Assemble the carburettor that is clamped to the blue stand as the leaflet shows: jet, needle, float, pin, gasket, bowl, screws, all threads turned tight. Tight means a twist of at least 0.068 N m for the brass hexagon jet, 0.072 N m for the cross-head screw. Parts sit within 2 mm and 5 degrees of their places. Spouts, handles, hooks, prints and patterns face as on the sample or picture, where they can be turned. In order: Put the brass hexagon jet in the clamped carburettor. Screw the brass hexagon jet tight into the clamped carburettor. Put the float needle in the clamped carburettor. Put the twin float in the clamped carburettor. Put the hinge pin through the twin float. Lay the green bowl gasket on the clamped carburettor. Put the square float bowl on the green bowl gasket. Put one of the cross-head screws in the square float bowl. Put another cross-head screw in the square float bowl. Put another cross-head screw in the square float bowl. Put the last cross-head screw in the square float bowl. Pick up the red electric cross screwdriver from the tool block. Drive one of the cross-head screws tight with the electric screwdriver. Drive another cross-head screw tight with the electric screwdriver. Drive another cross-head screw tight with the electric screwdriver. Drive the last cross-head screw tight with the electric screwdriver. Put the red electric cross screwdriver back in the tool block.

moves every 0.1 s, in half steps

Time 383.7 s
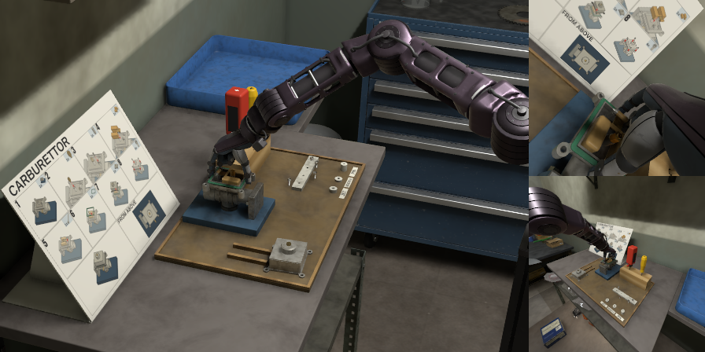C532 R487756646500600501405500532050t512496604i512580605m506537554r492535549l482535544e568679641

Rt500498500i500502500
Rt500496500i499503500
R502500496t500495499i500504499
Rt500498499i500504499m500500501r500500501l500500501
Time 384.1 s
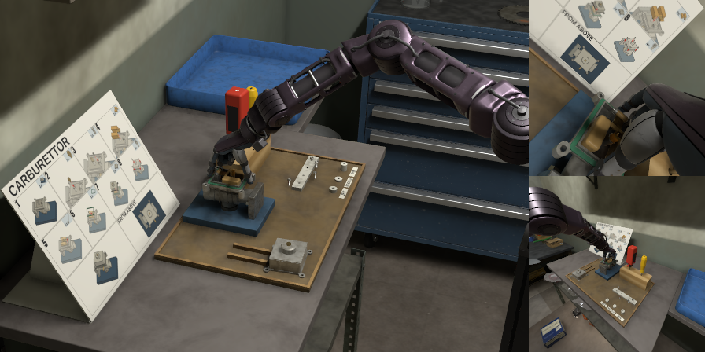C532 R487756647500600501405500532056t512492604i512585605m506537554r492535549l482535544e568679641

Rm500499504l500500502
Rm500499506r500500502l500498504
Rm500499506r500498503l500499503
Rm500500504r500498503
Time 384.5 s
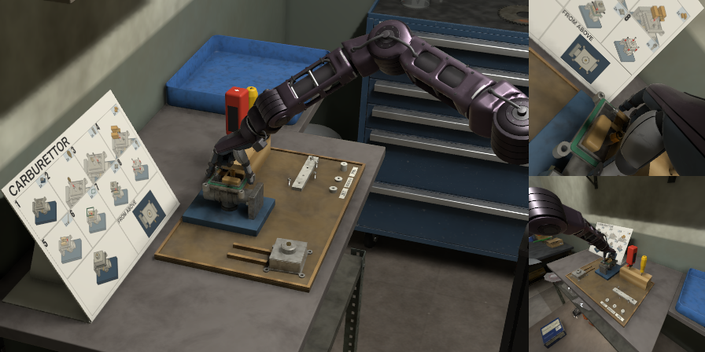C532 R487756646500600501405500532057t512492603i512587604m506536559r492535550l482534546e568679641

Rt500500501r500498503l500500501
Rm500500501r500500502l500500501
Rm500500501r500501503l501499502
Rl501499502
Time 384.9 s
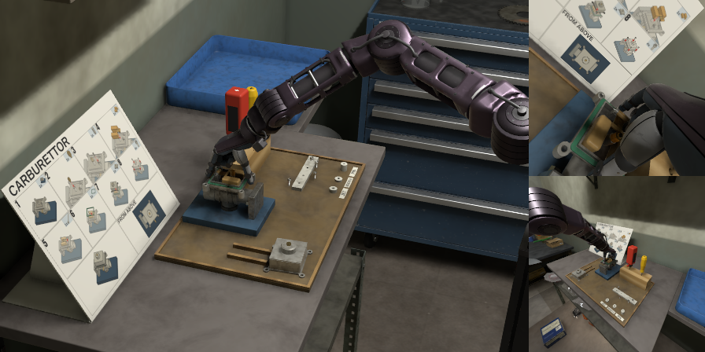C532 R487756646500600501405500532057t512492604i512587604m506536562r492533554l482533548e568679641

hold
hold
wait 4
R502480496
R504462495t500503501i500497501
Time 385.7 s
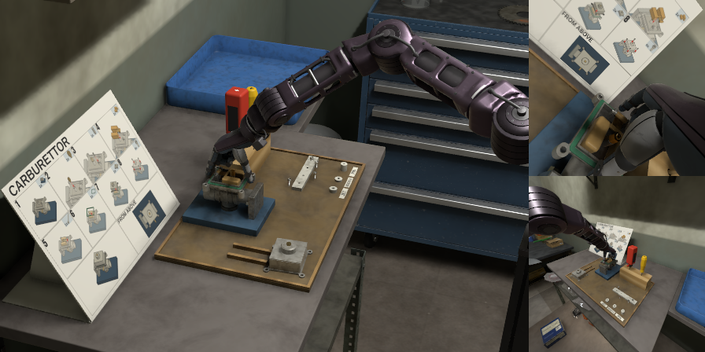C532 R487755646500600501405500532057t512492604i512587604m506536562r492534556l482533550e568678641

R510452487503500500500t500508502i500492502r500500499
R520456473506498498500t500503501i500497501r499500500
R538462447510496497500t500509502i500491502m500500499r500500499e518460501
R552468423516496495500t501517502i501483502m500500497r500500498l500500498e519458498
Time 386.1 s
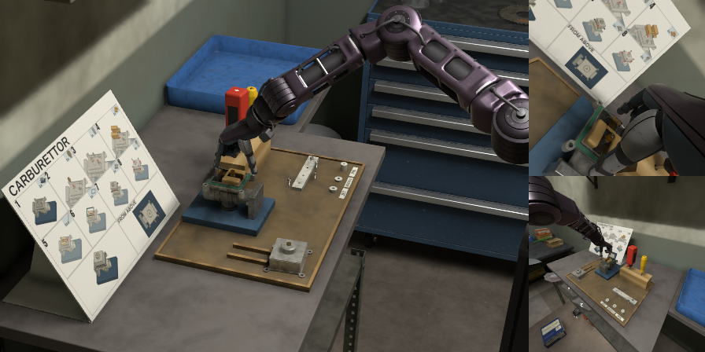C532 R491746640501600506405499531046t512499606i513579607m506536562r492534555l482533550e572672642

R565476406518496494500t501528501i501473501
R570486397521496494500t501526499i501475499m500500497r500500497l501500498
R570502397520494493500t501516498i501486498m500500497l501500498
R568518401520494493500t499481498i499520498m500500502r500500502l500500502
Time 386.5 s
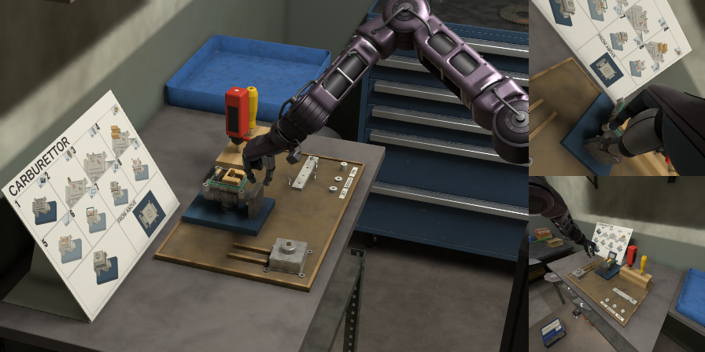C532 R504744622505598520404499528005t514526606i514552606m506536558r492534552l483533547e573665640

R560544410520494493500t499469499i499531499m500500504
R554566419518496494500
R545574434514496495500t500486498
R538570447509498496500i500503499
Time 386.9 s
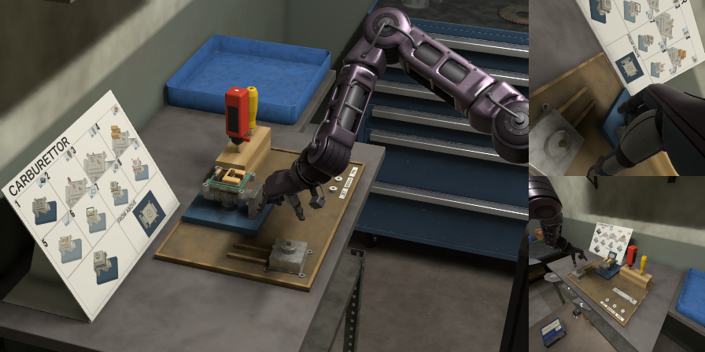C532 R513754609507595530403499525051t512496605i513583606m506536562r492534555l482533550e564670634

R530554460508498497500
R521538472
R511520484
R505508494502500499500
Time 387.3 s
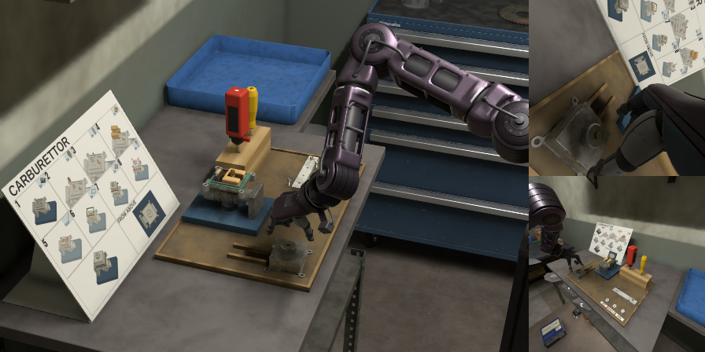C532 R517763603508594533403500524050t513495604i513580606m506536562r492534555l482533550e558675630

hold
hold
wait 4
R500498500
hold
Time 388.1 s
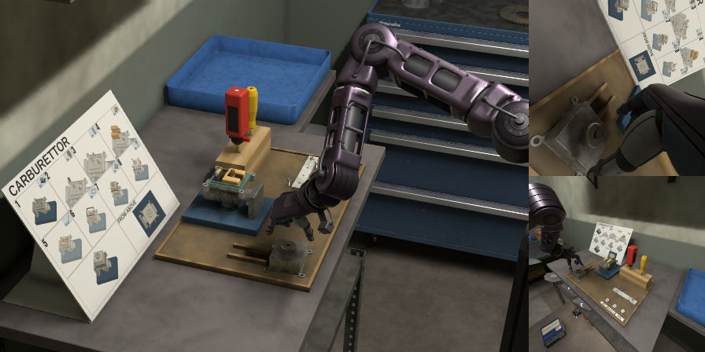C532 R517763604509594533403500525050t513495604i513580606m506536562r492534555l482533550e558676630

hold
hold
R502518496
R504534495
R504542495
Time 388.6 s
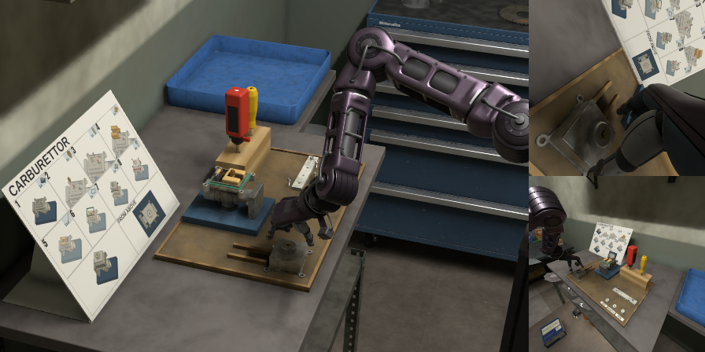C532 R518767603509594533403500525050t513495604i513580606m506536562r492534555l482533550e556677628

R502534496
R502530496
R503524498
hold
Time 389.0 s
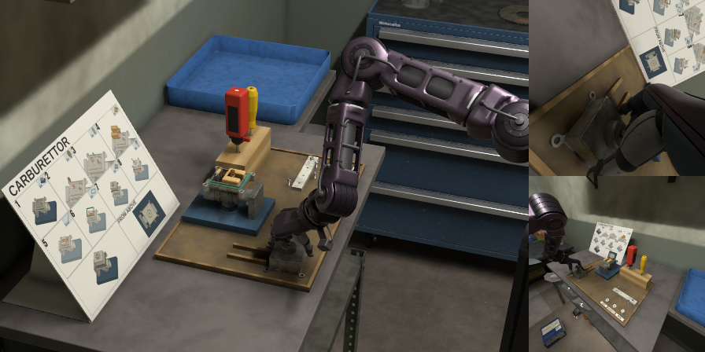C532 R518772603509594533403500524050t513495604i513580606m506536562r492534555l482533550e554680626

R502504499
hold
Rt500505500i500501499
Ri500501499
Rt500505500i500501499
Rt500505500i500502499
Rt500505500i500507498
Rt500503500i500504499
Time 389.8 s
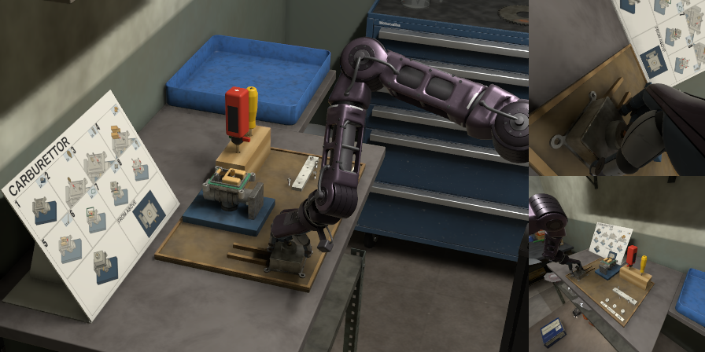C532 R518773603509594533403500525043t513502604i513579607m506536562r492534555l482533550e554681626

Rt500509501i500495501m500500499r500500499l500500499
Rt500514501i500485502m500500497r500500497l500500498
Rt501516500i501484502l501500498
Rt501516499i501485501m500500497l501501498
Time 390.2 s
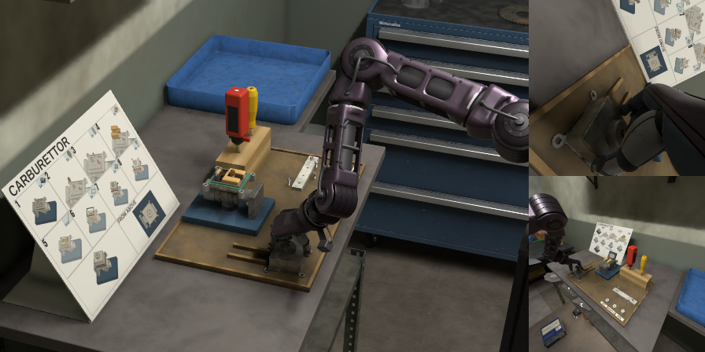C532 R518773603508594533403500525040t512504605i513577607m506536560r492534553l482533548e554681626

Rm500500497r500500498l501501498
Ri500487501r500500498l500500498
Rm500500497r500500498l500500498
hold
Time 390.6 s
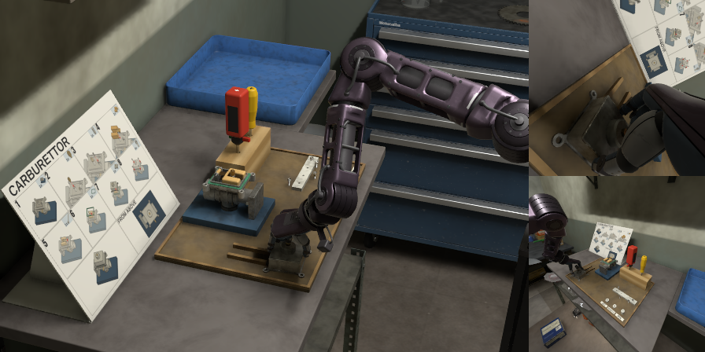C532 R518773603509594533403500524040t512505605i513578607m506536556r492534550l482533546e554681626

R502494499m500500497r500500498l500500498
R502488499
R502484499
R502482499i501485501m500501499r499501499l500501499
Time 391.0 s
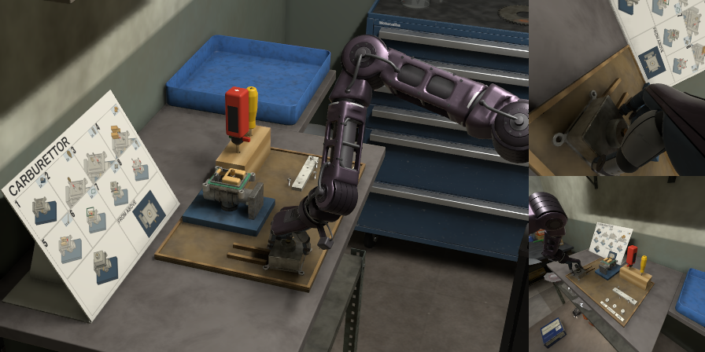C532 R518771603509594533403500525040t513505605i513578607m506536554r492534549l482533544e554680626

hold
hold
hold
R500480500500498500500r500501499l500501499
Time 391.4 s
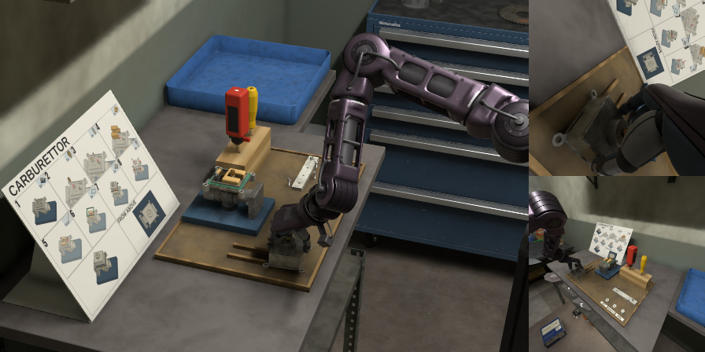C532 R518770603509594533403500525040t513505605i513577607m506537553r491534548l482534543e555679627

R500460503500496500500
R492438513501486502500e535464534
R486428525501474502500
R478414534500466500500
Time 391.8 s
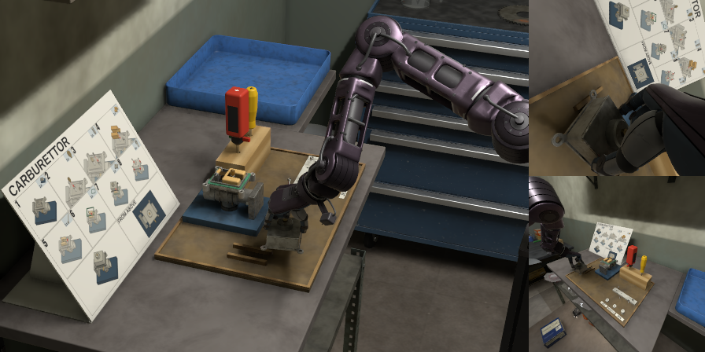C532 R515758607504594534401500513040t513505605i513577607m506537553r491535547l482535543e561673632

R476408538500462500500
R474412539500460500500
R476422538500460500500
R473436538500460500500
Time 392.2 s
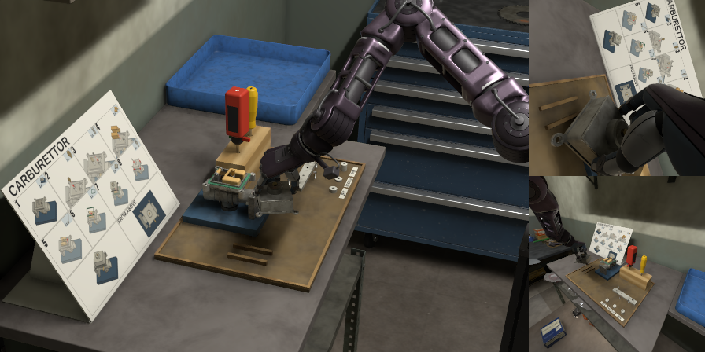C532 R510742615496594534401500487040t513505605i513577607m506537553r491535547l482535543e574660638

R473450538501460502500
R474468539501460502500
R474480539500460500500
R473490538500458500500
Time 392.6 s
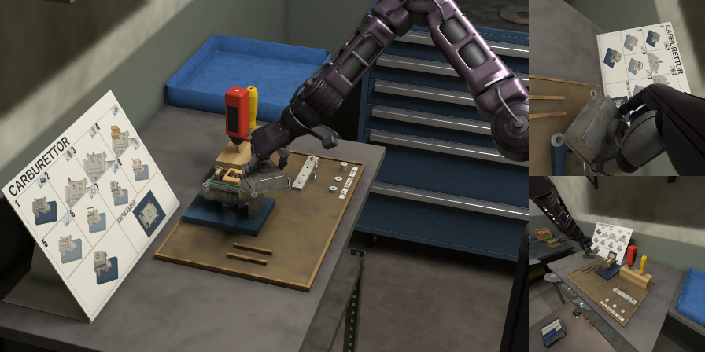C532 R505737622488594532407500464040t513505605i513577607m506537553r491535547l482535543e580652637

R473496538500460500500
R473500538501460502500
R473500538501460502500
R473500538501460502500
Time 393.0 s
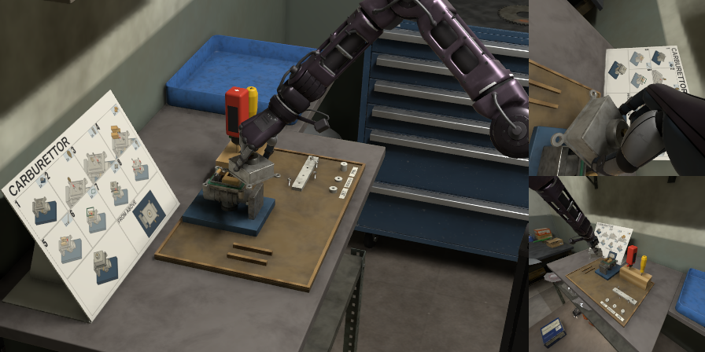C532 R499736631478593528422500437040t513505605i513577607m506537553r491535547l482535543e574648629

R476504538500460500500
R476508538500460500500
R476510538500460500500
R474512539500460500500
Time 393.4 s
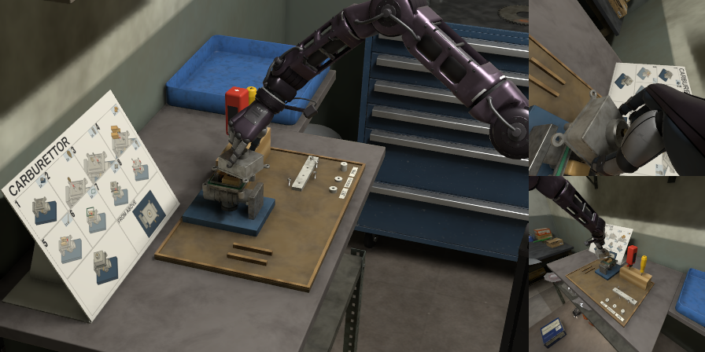C532 R493738639471594521441500419040t513505605i513577607m506537553r491535547l482535543e566654627

R473514538500460500500
R475514536500462500500
R480512530501468502500
R487514520501478502500
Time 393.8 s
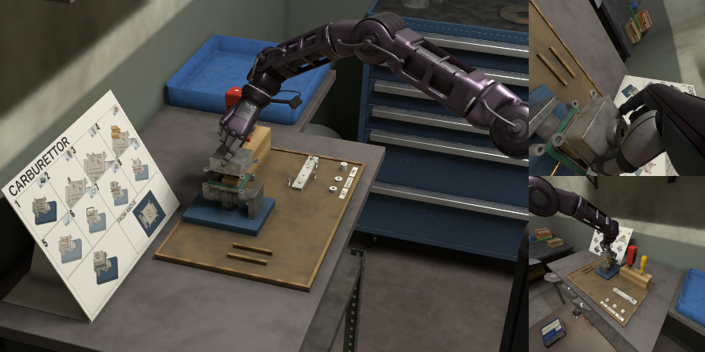C532 R488741646467594513463500407040t513505605i513577607m506537553r491535547l482535543e560669629

R493514508501488502500
R497510500
hold
R502498496502500499500
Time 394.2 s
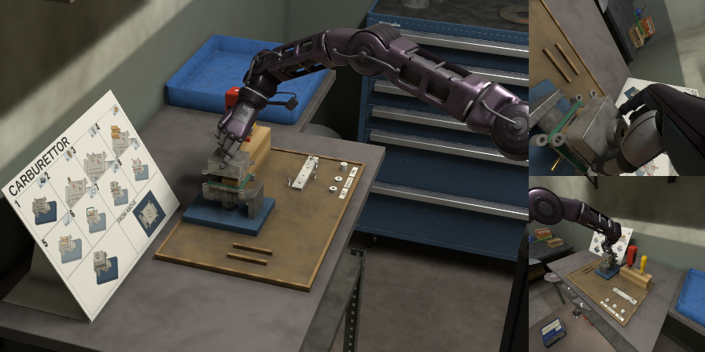C532 R487743646467593512466500406040t513505605i513577607m506537553r491535547l482535543e558675630

hold
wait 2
R503498498
R503500498
R502508496
